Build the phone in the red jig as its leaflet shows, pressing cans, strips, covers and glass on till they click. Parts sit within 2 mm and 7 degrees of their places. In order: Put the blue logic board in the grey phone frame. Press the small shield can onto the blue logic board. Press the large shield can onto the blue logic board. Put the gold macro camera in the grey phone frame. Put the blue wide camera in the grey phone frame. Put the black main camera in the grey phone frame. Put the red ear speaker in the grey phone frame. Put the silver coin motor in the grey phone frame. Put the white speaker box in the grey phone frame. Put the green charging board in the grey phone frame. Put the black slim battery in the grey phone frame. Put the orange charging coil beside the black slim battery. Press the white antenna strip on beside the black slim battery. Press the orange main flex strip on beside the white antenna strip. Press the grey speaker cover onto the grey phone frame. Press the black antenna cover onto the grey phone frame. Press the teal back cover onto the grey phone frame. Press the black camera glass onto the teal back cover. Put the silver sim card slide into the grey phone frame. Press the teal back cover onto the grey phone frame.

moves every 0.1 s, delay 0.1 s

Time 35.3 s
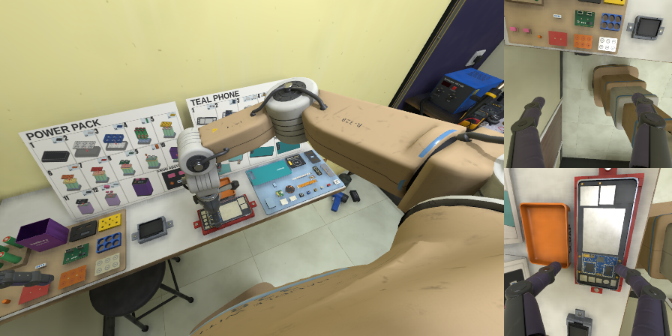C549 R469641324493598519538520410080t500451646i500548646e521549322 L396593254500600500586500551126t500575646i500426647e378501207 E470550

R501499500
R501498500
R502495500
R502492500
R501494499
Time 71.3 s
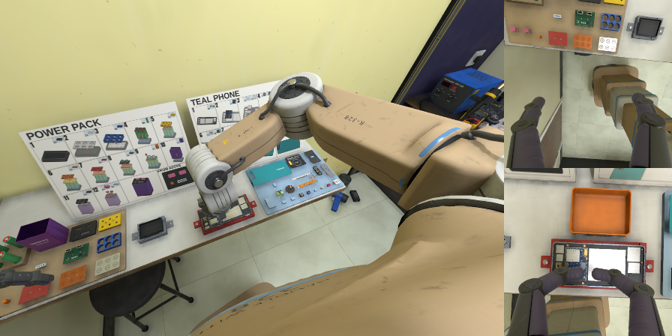C549 R479640322486594532592500539009t500487630i500513631e526547326 L396593254500600500586500551126t500575646i500426647e378501207 E470550

R565496519e561492521
R566498519e566493515
R564499519
R564500519t500499500
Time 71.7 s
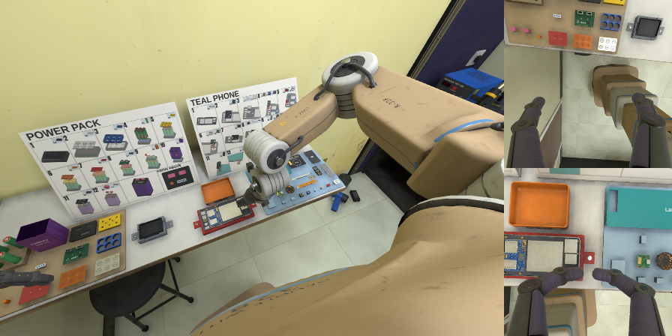C549 R506638331486594532592500539011t500486630i500513631e552543335 L395593254500600500586500551126t500575646i500426647e378501207 E470550

R564502519
R564503520
R559504518
R554505515
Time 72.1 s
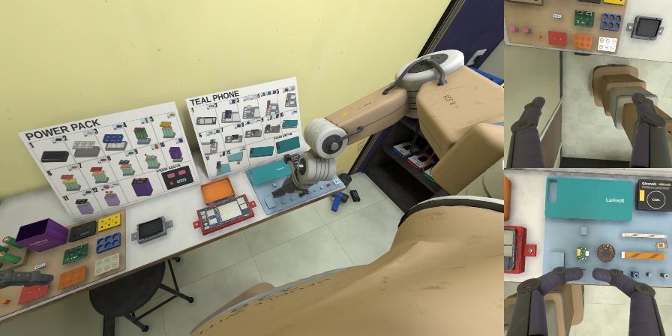C549 R533639340487594531592500539012t500485630i500513631e587542331 L395593254500600500586500551126t500575646i500426647e377501207 E470550

R539507511
R524508507
R510504503
R503500500
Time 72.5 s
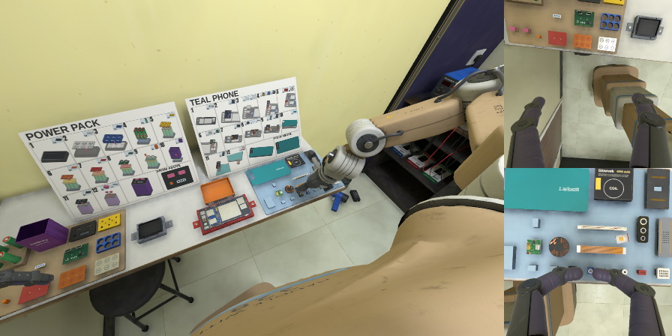C549 R551643345487594531592500539012t500485630i500514631e604542321 L395592254500600500586500551126t500575646i500426647e377501207 E470550

hold
hold
hold
hold
R498498498
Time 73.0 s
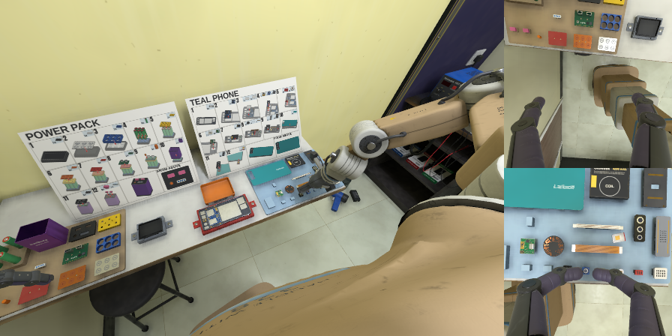C549 R552643346487594531592500539012t500485630i500513631e605542321 L395593254500600500586500551126t500575646i500426647e377501207 E470550

R497498498
hold
hold
hold
R500505498
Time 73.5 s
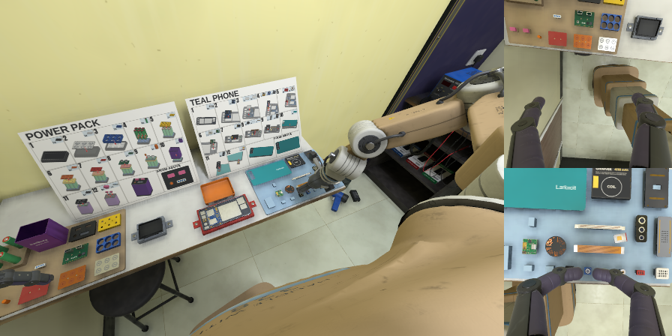C549 R551643345487594531592500539012t500485630i500514631e605542321 L395593254500600500586500551126t500575646i500426647e377501207 E470550

R501510498
R501509499
R500506499
hold
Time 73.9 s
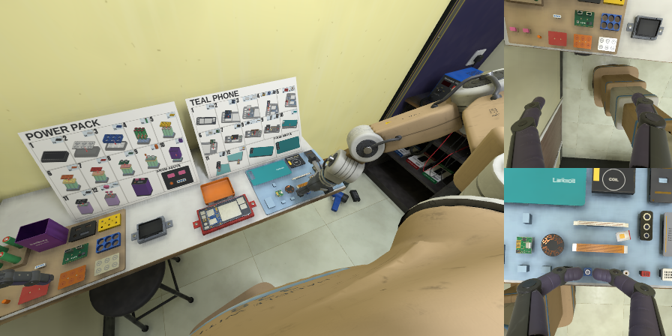C549 R551647345487594531592500539012t500485630i500513631e604544322 L395593254500600500586500551126t500575646i500426647e377501207 E470550

R500499499
hold
Rt500505500i500494500
hold
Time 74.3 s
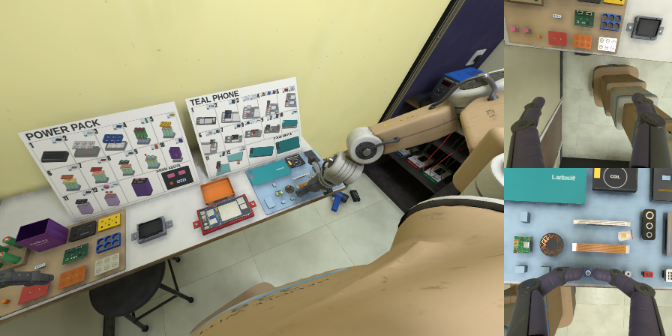C549 R551648345487594531592500539012t500485630i500513631e603544322 L395593254500600500586500551126t500575646i500426647e377501207 E470550

Rt500505500i500494499
Rt500500499i500498498
Rt500501498i500496497
hold
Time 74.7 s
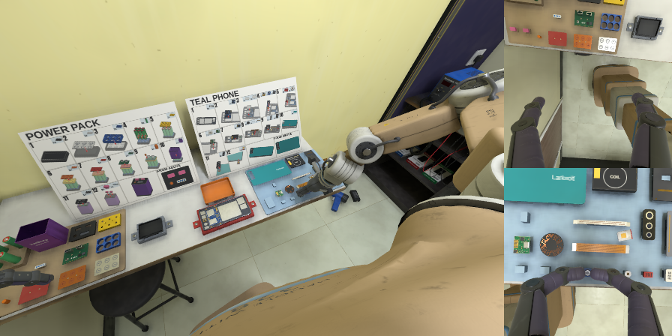C549 R551648345487594531592500539006t500488631i500510631e603544322 L395593254500600500586500551126t500575646i500426647e377501207 E470550

Rt500503498i500496498
hold
hold
R500494499
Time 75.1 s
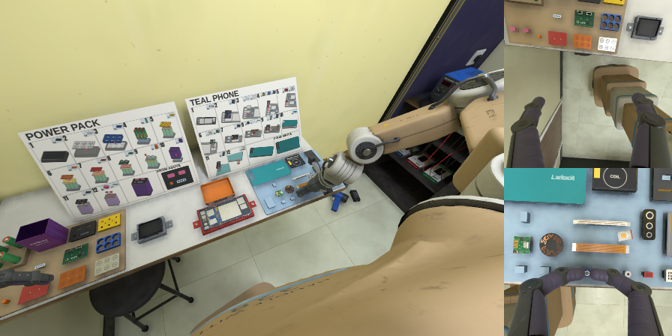C549 R551648345487594531592500539006t500488630i500510631e603544322 L395593254500600500586500551126t500575646i500426647e377501207 E470550

R499489499
R493488497
R484489494
R467490490
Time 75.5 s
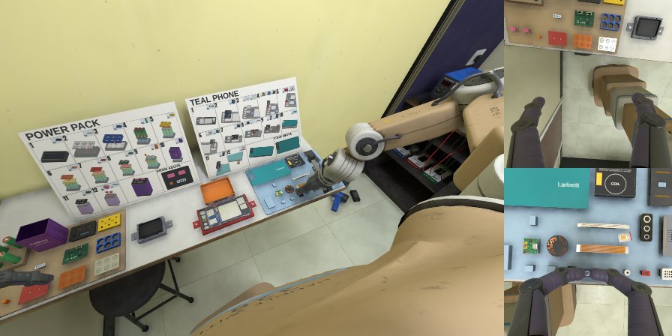C549 R549644344487594532592500539006t500488630i500510631e603543322 L395592254500600500586500551126t500575646i500426647e377501207 E470550

R454491487500500500500
R447493485
R446494484
R445495484
